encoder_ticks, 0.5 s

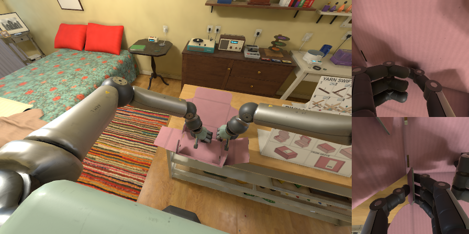R joints 86 30 -111 96 -58 -24 63, 590 -142 885, 35 0 -94, 0 100 1, 0, tips 0 -8 144, 23 10 148, 0 8 146, -23 6 145. L joints 81 15 -115 83 -41 -12 62, 575 -24 837, 25 -28 -93, 10 96 -27, 0, tips 0 -3 143, 23 -11 108, 0 -12 108, -23 -11 108. Torso joints 807. Base. Head 15 49. Camera 125 20 1532, 63 17 -76, 26 -97 0
3026,2391,785,3140,1390,1772,2765,0,0,-8,144,23,10,148,0,8,146,-23,6,145,2971,2214,744,2993,1579,1906,2750,0,0,-3,143,23,-11,108,0,-12,108,-23,-11,108,807,0,0,2048,2218,2608

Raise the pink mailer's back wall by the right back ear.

2993,2413,761,3200,1438,1678,2769,0,0,3,138,23,-3,142,0,2,144,-23,3,145,2963,2204,740,2974,1581,1910,2746,9,0,15,152,23,-11,108,0,-11,108,-23,-11,108,806,0,0,2048,2218,2608
